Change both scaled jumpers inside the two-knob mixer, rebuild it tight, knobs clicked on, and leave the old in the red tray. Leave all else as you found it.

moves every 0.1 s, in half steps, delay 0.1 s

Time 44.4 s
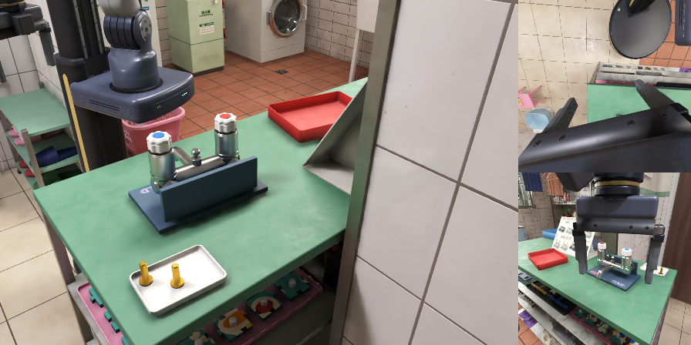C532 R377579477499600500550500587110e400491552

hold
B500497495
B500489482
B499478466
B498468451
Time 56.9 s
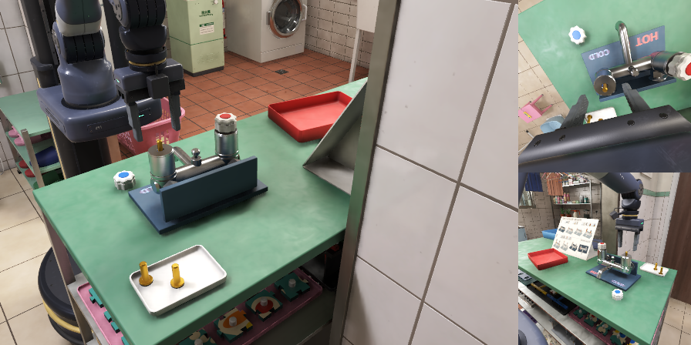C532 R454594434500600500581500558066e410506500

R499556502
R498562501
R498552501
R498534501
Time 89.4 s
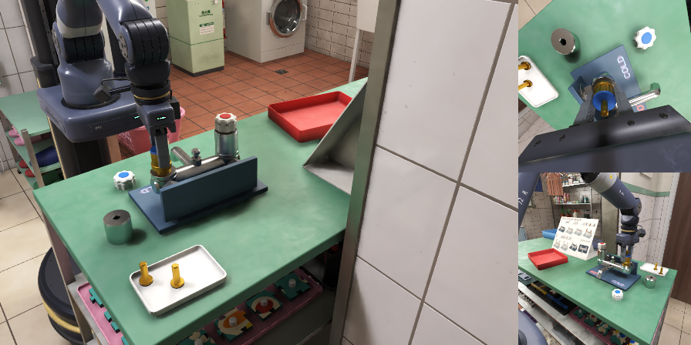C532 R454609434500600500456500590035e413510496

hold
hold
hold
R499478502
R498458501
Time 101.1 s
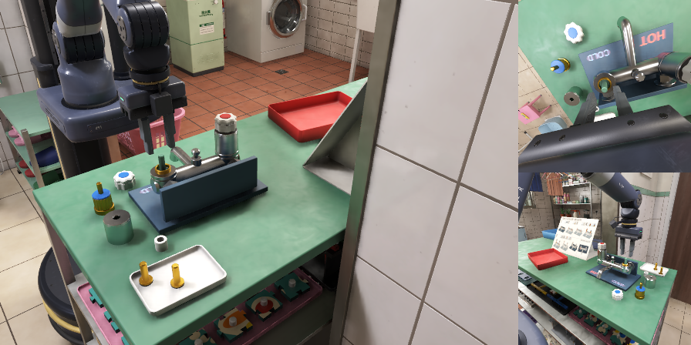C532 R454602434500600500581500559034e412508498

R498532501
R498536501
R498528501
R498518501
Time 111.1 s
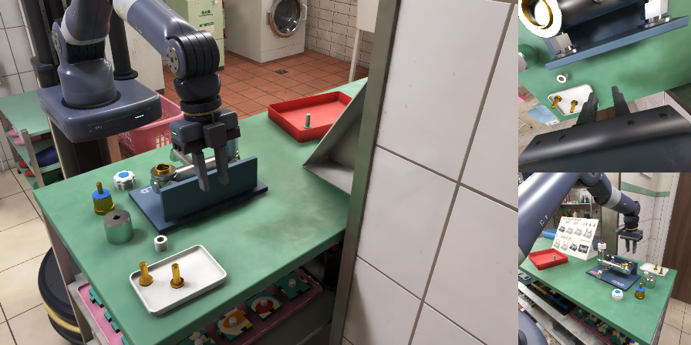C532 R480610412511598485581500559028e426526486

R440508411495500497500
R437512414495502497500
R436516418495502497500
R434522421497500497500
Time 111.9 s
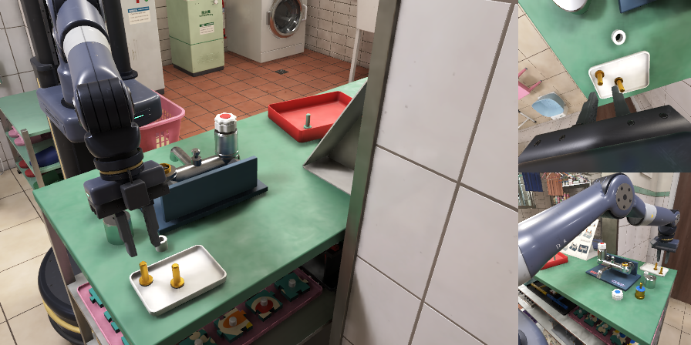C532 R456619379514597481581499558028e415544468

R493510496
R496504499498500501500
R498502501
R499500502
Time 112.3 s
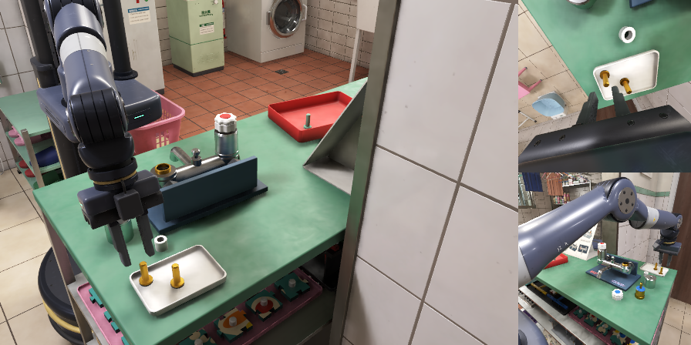C532 R454621378514597480581500558028e414546466

hold
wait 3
R501498504
hold
hold
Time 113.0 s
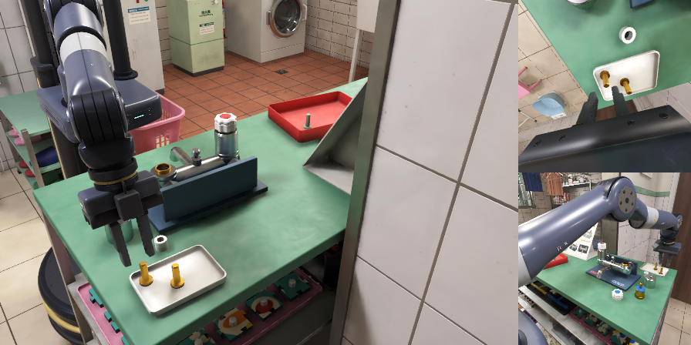C532 R455621379514597480581500558028e414546467

hold
R502512506
R507526510
R505534509
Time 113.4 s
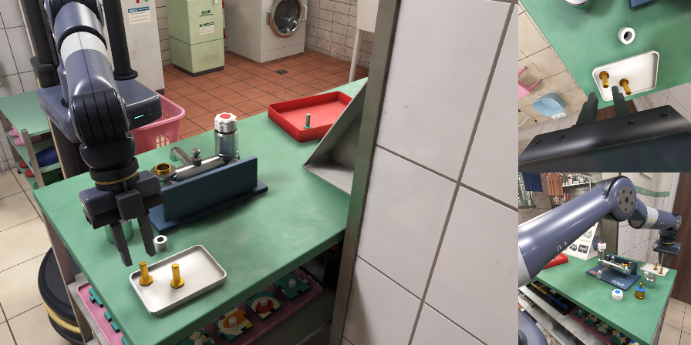C532 R455622379514597480581500558028e414546467

R501534504
R498524501
R498512501
R499504502
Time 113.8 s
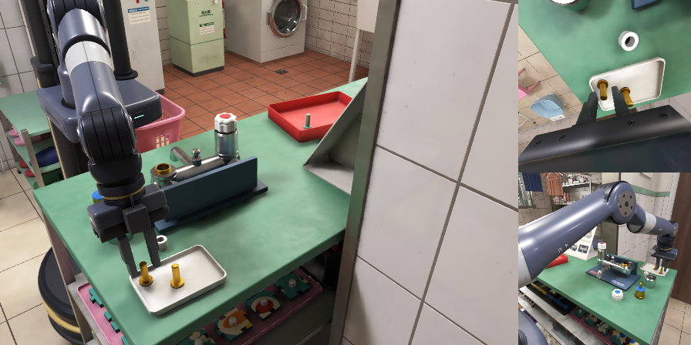C532 R456629380514597480581500558028e415548466

R499502502
hold
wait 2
R498498501500500500472
hold
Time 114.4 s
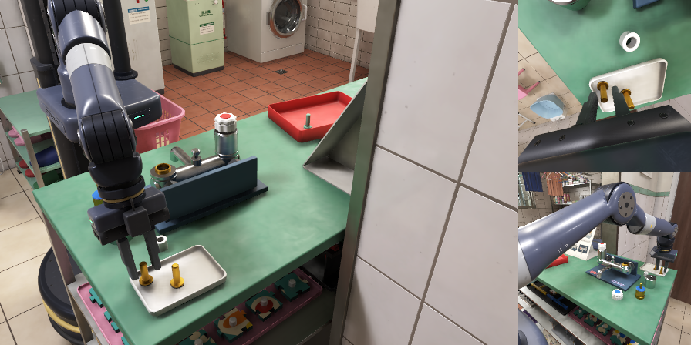C532 R456630380514597480581500558028e415549466

hold
hold
hold
hold
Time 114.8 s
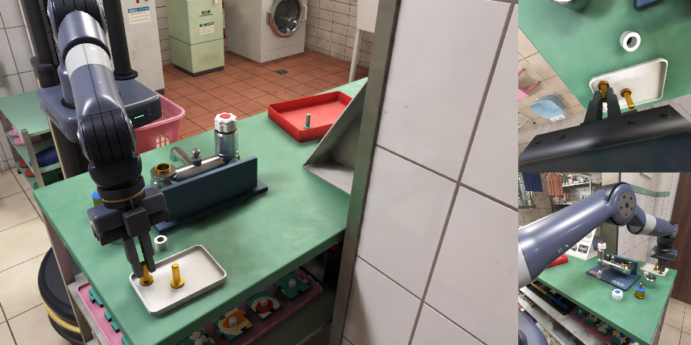C532 R456630380514597480581500558010e415549466

R501490502
R499476504
R498458517
R498446538
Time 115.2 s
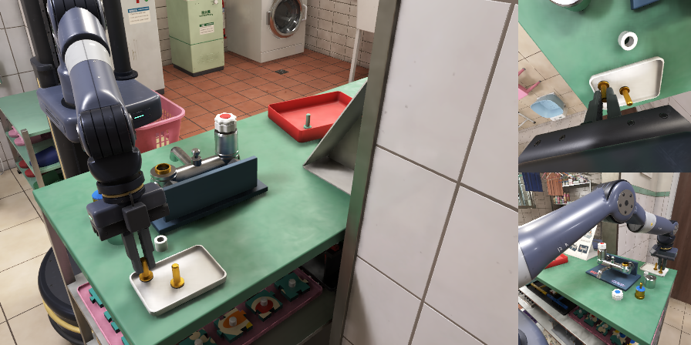C532 R456627380514597480581500558010e415547466

R498440559
R499436577
R497438588
R496440590
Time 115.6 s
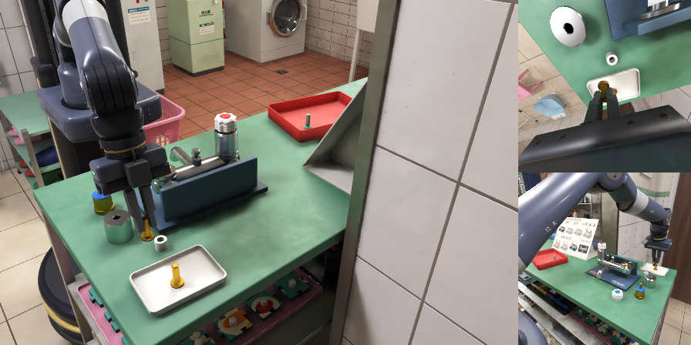C532 R455614394515597480581500558010e413530475

R496444590
R497446594
R496450597
R498454596
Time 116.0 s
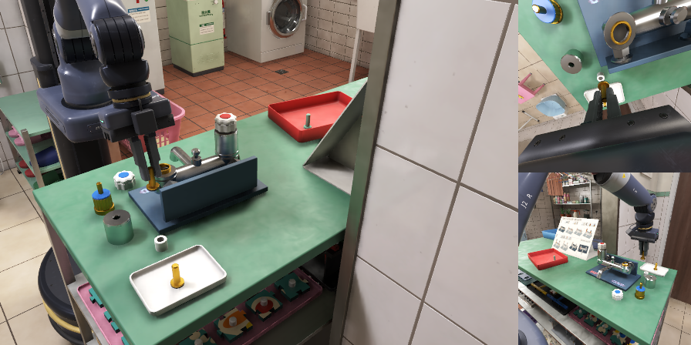C532 R455603414515597479581500558010e410512491

R498464590
R498480575
R498494552
R497504528
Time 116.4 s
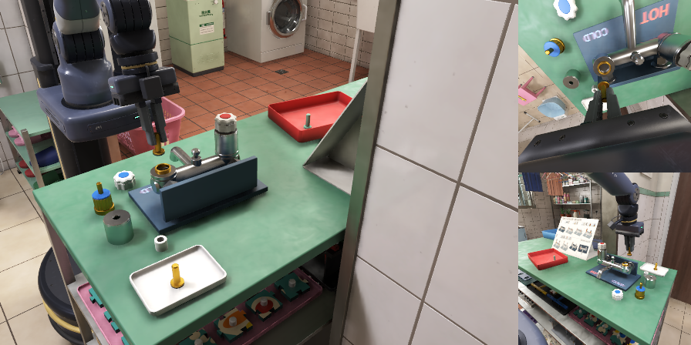C532 R455596431515597480581500558010e406501505

R499508511
R499506504
hold
R499500502
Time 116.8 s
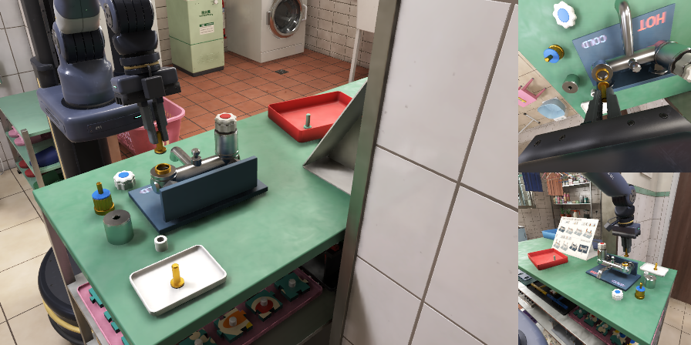C532 R455598434514597480581500558010e405500507

hold
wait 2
R498514501
R497528503
R499536502
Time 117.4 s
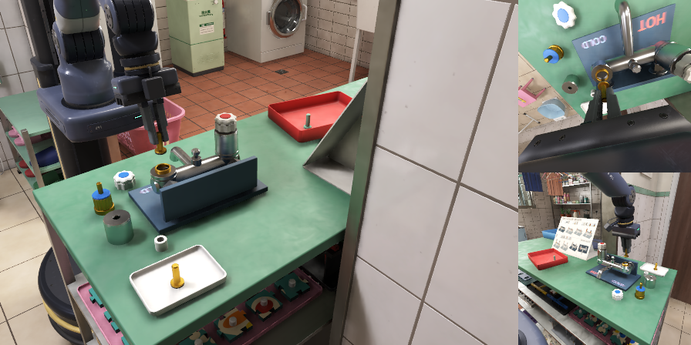C532 R455599434514597480581500559010e406500507

R499536502
R498532501
R498524501
R498520501
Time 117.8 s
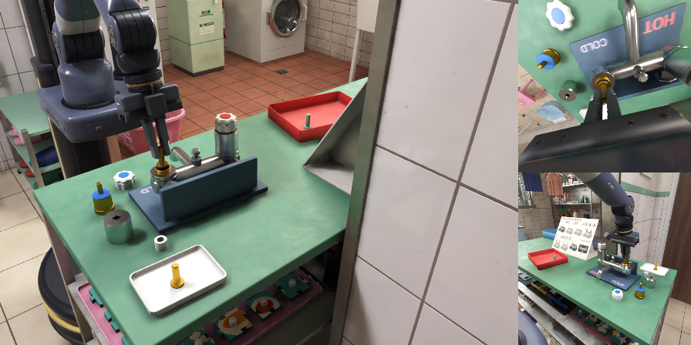C532 R455608434515597480581500559010e408503504

R499516502
R499510502
hold
R498502501
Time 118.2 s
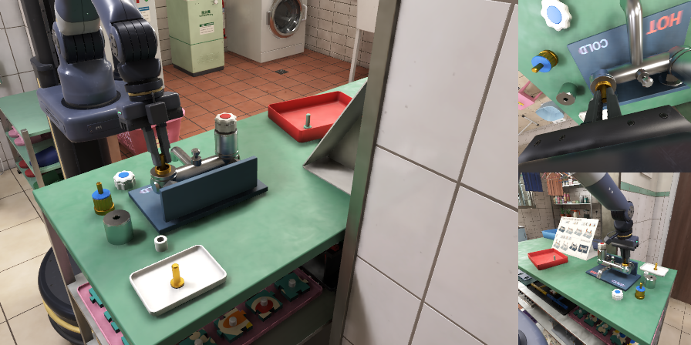C532 R455611434515597480581500559010e409503503

hold
hold
R498502501500500500528
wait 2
R498498501
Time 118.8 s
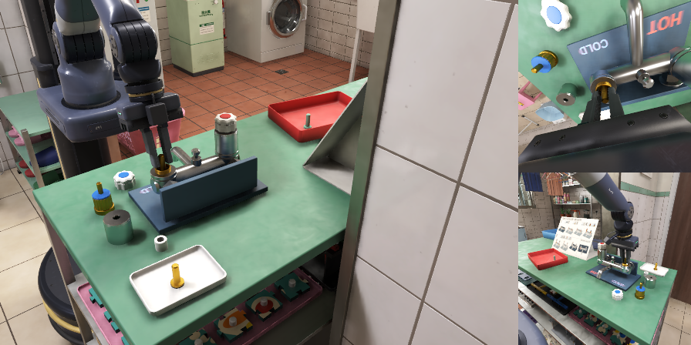C532 R455611434514597480581500559021e409504502

hold
hold
R498488501
R498468501
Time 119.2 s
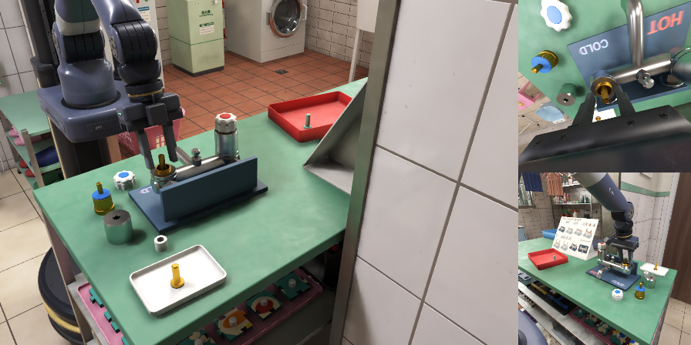C532 R454611434515597480581500559038e409504502

R499456498
R500456492502500501500
R502472470505500503500
R504496441507500504500
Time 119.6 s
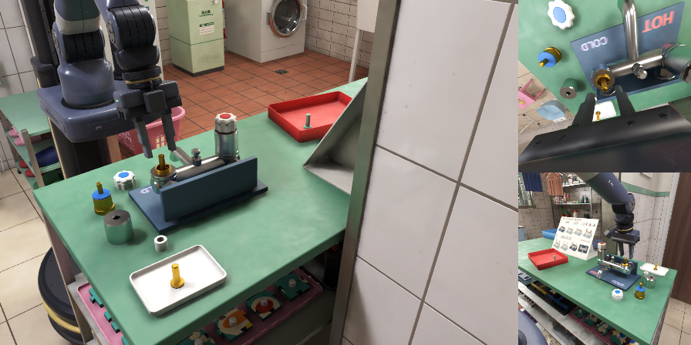C532 R455603433514597480581500559038e407502505

R507524419510500508500
R506542411513500511500
R507558413515500510500
R505568422513500509500
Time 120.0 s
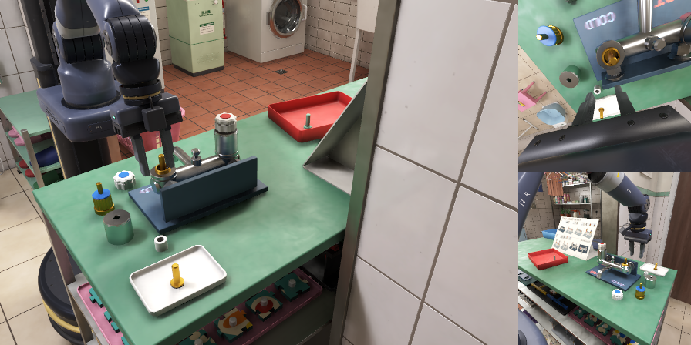C532 R456607417508599488581500559038e412513491

R503572435513500509500
R502568456510500508500
R499554475505500505500
R499536490
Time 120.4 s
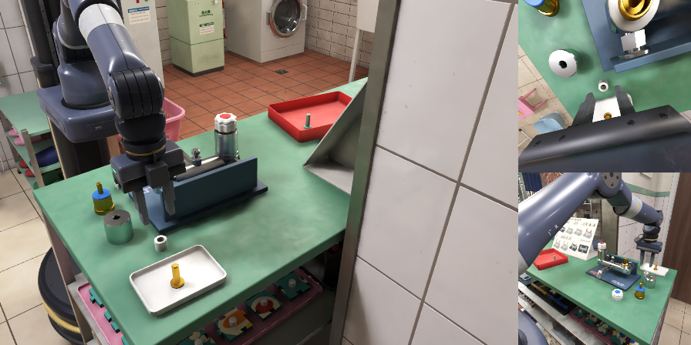C532 R457622403502600499581499558038e418535474

R499520498501500502500
R500508500
hold
hold
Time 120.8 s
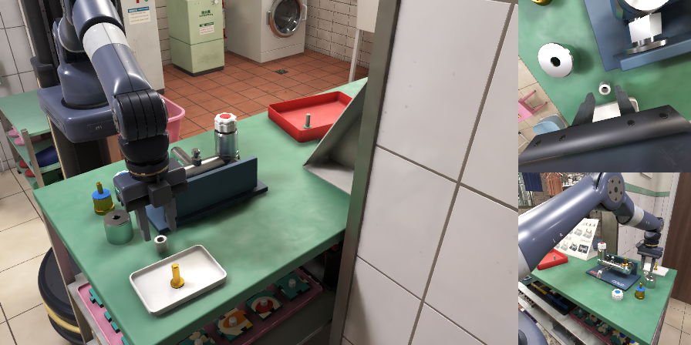C532 R457628402500600500581500558038e420540472

hold
R499512502
R499524502
R501526502
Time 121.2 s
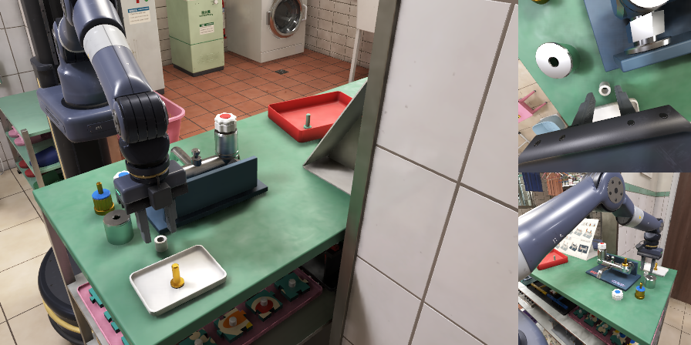C532 R457630402500600500581500558038e420541472

R501518502
R499510502
R498504501
R498502501
